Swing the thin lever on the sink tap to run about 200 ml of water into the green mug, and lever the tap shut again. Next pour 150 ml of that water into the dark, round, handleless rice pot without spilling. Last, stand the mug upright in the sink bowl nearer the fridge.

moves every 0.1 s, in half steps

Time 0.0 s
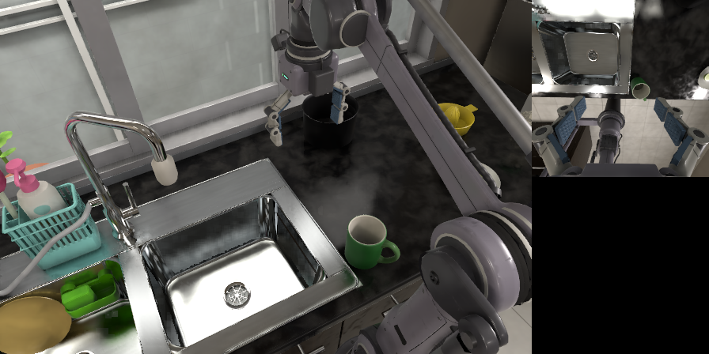C546 R515612380500600499590500543106

hold
R504506498502500501500
R511516495503498502500
R525534489506496505500
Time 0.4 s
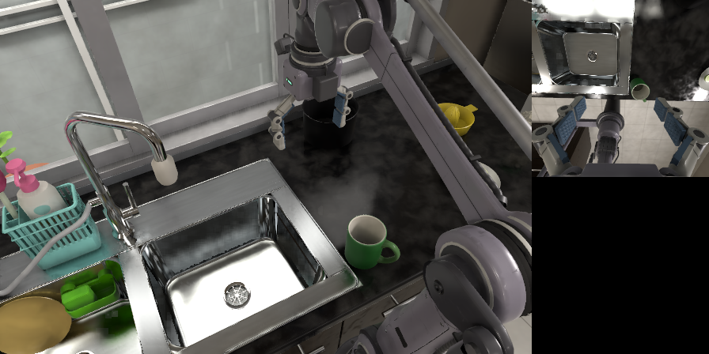C546 R516615379499600501590501544106

R540554482513494507500
R550568479517494510500
R556576477519492511500
R560578475519492511500
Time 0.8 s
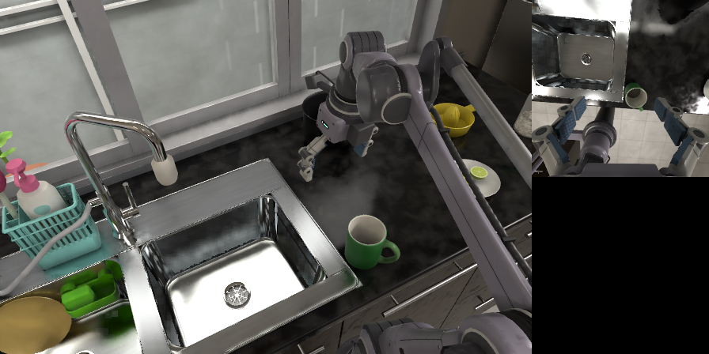C546 R526628375492599512587501549106

R560578475519492509500
R559580474519492509500
R559580474517492510500
R558576475517492510500
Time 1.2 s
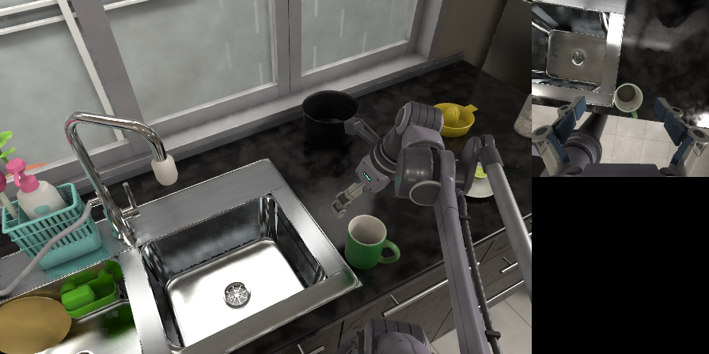C546 R541648369481594527584502555106

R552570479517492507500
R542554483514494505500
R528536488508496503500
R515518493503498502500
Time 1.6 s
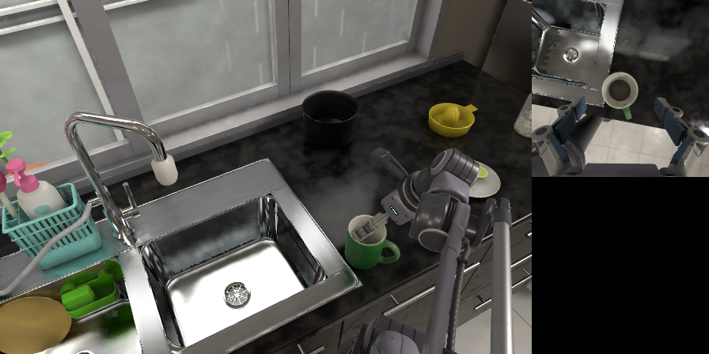C546 R548658366475591534581500558106

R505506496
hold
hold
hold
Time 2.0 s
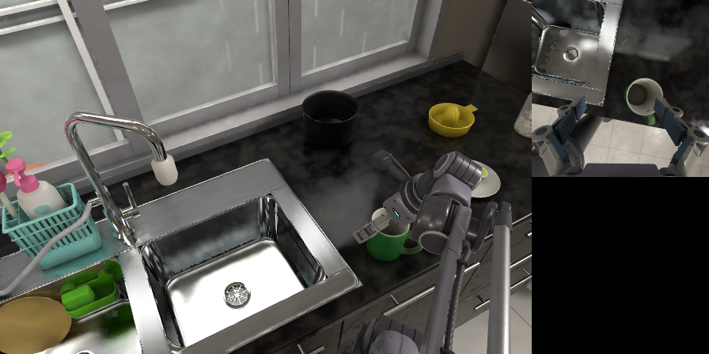C546 R549659365475590534581500558106

hold
R503500502501494498500
R509502504500488500500
R519502509500480500500
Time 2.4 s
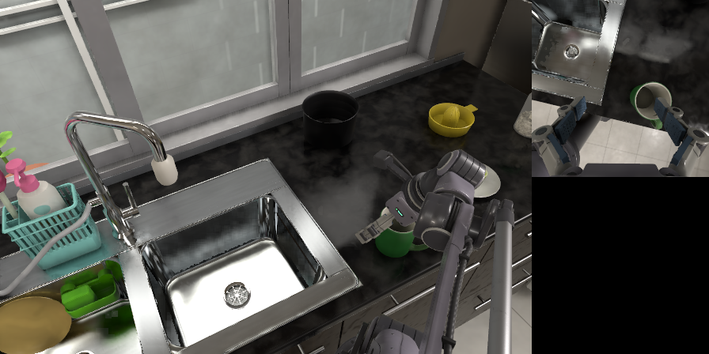C546 R550659366473590533577500563106

R525502513500472500500
R530504517498468499500
R533504516498464499500
R531502515500464500500
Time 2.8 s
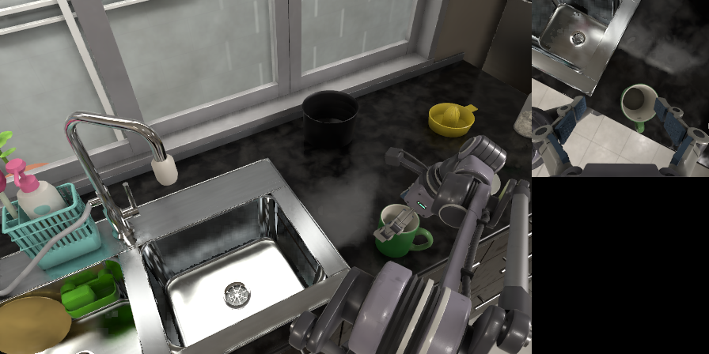C546 R557660369465591525558500581106

R531502515500464500500
R531504515498466499500
R529504514498468499500
R520502510500476500500
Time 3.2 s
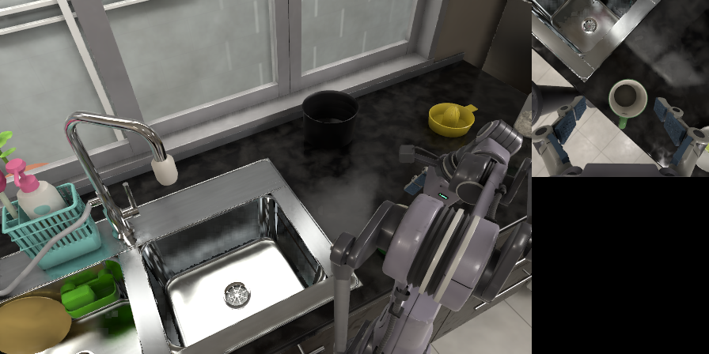C546 R564661372460590515536500593106

R513502507501486498500
hold
hold
hold
R502508504
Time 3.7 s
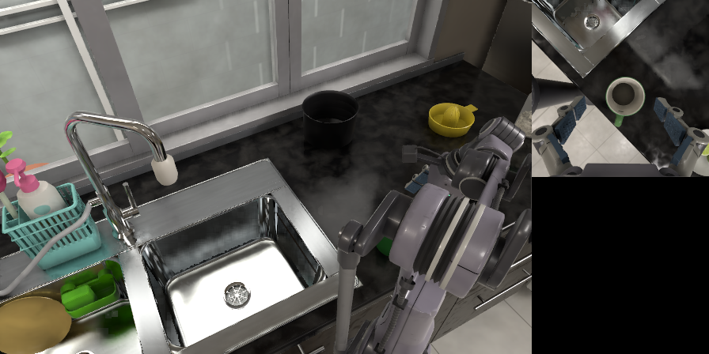C546 R565661373460591514533500594106

R505518506
R506530512
R505542514
R500546510
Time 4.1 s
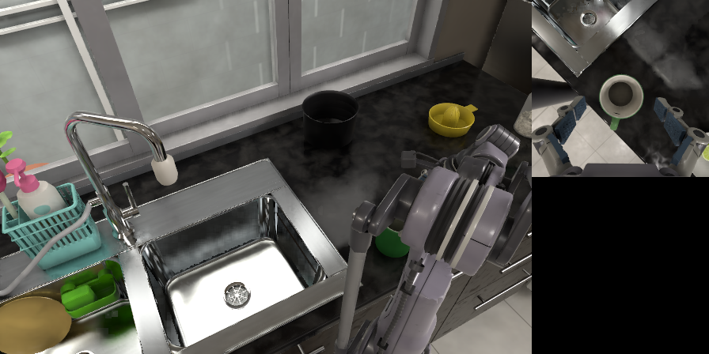C546 R566666375460591514533500594106

R495544506
R491542506
R490542503
R492534501
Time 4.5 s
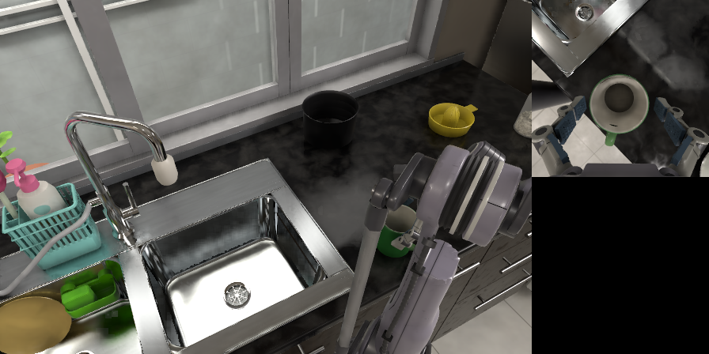C546 R564677376460591514533500594106

R494522501
R497512500
hold
hold
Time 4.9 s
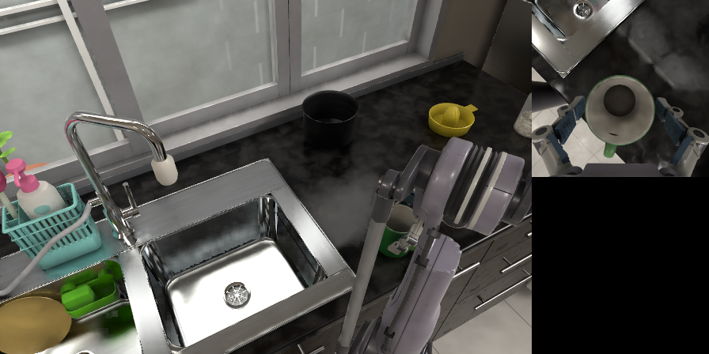C546 R563680376460591514533500594106

R500500500500500500460
R500500500500500500460
R500500500500500500460
R500500500500500500460
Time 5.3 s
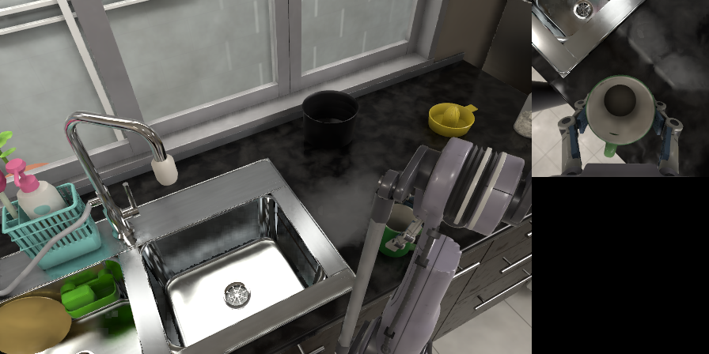C546 R563680376460591514533500594078

R499500502500500500490
R499500502500500500490
R500500500500500500490
hold
hold
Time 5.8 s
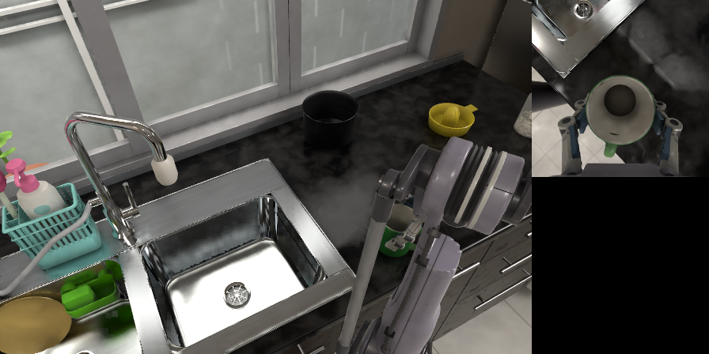C546 R563680377460591514533500594078

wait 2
R500488500
R497474500500498500500
R480460500500494500500
R458454499500490500500
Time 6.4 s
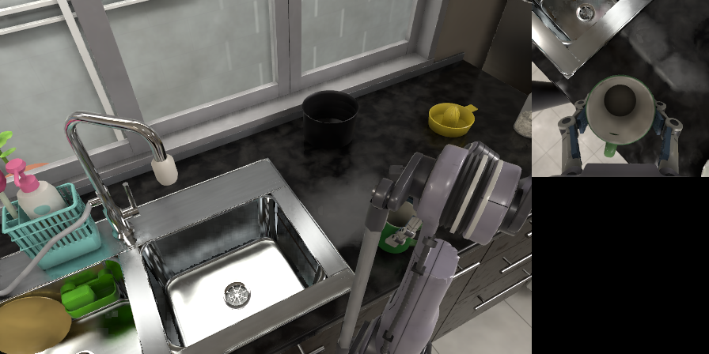C546 R561675377460591513531500595078

R430468498502484501500
R407488499502478501500
R395498498499476502500
R394498497499474502500
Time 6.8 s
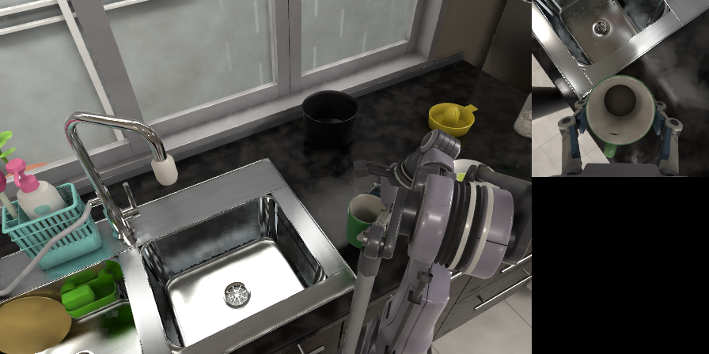C546 R543671376459591506516500599078

R392498498502474501500
R392498498502474501500
R392498498500474503500
R392498498500476503500
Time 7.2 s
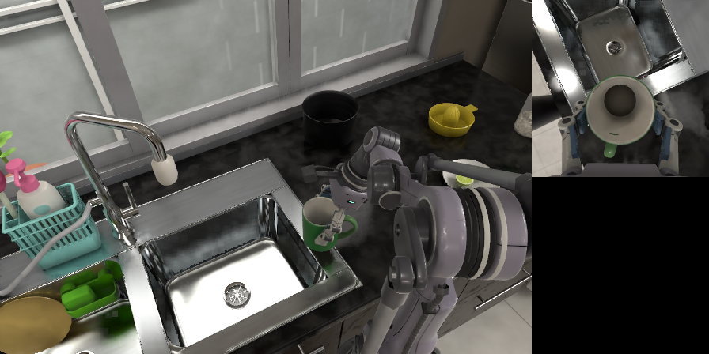C546 R519671376458591499496500600078

R392498498499476502500
R392498498499474502500
R392498498500474503500
R392500498500474503500
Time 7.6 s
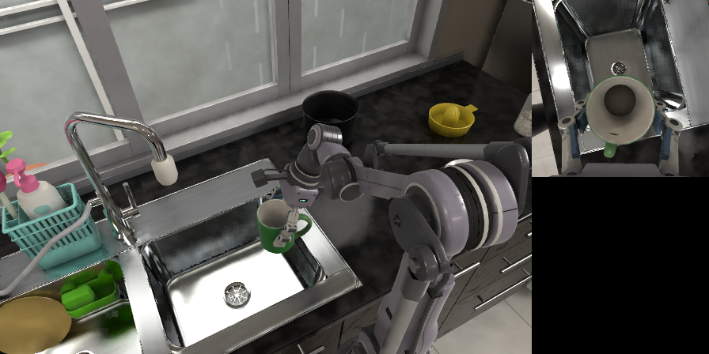C546 R495671376459591490477500597078

R394506500499476502500
R397516499500478500500
R402536498502480501500
R415556498500486503500
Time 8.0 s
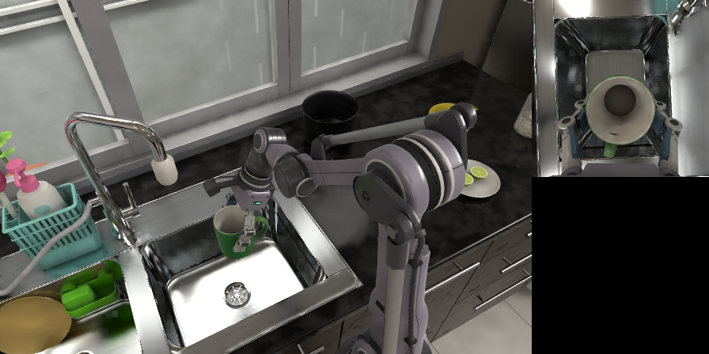C546 R473676375462591484461500592078

R431576497499492502500
R445588494500496500500
R454592496
R459592495
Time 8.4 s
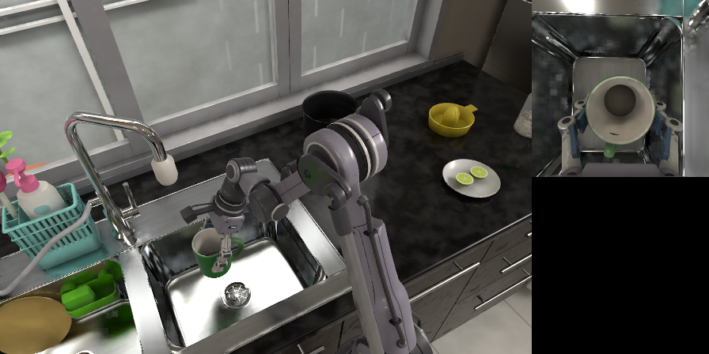C546 R459695374462591482457500590078

R462588495
R466580495
R475556497
R486532499
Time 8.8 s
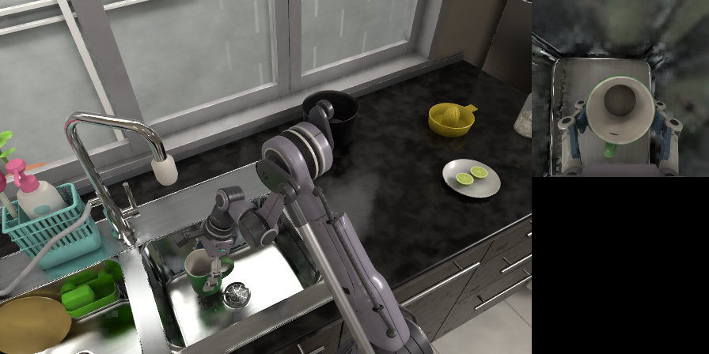C546 R452712373462591482457500590078

R494514498
hold
hold
hold
R502504501
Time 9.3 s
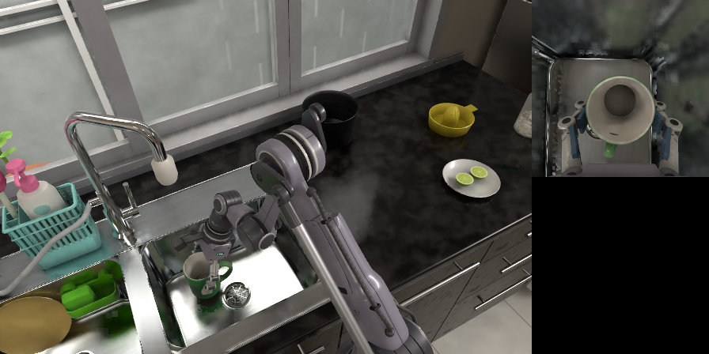C546 R451714373462591482457500590078

R502512501
R500518500
R500520500
R500518500
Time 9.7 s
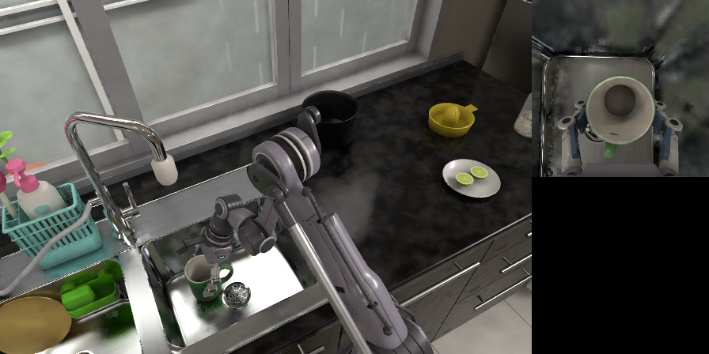C546 R451718373462591482457500590078

R500516500500500500518
hold
hold
hold
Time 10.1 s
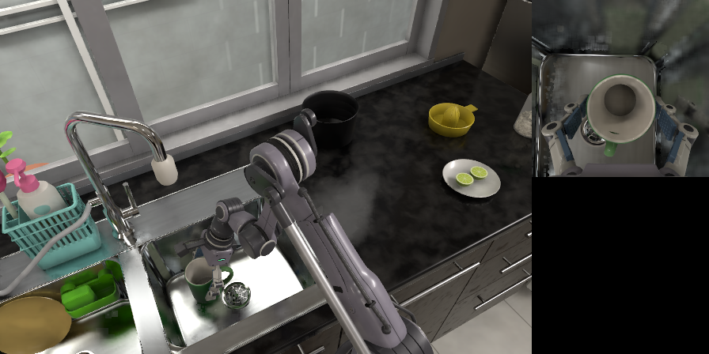C546 R451720373462591482457500590096

hold
R503488502
R506472505
R513446507
